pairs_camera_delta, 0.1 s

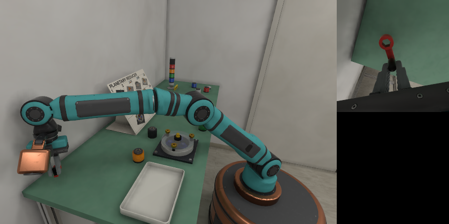R -403 210 646, 3 96 27, 92 -13 37, 14. Camera 537, 4 -90 -42

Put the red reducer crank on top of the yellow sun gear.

position x=+9 y=-10 z=+3 rotation rx=-0.1 ry=+4.1 rz=+1.8 grip=-14
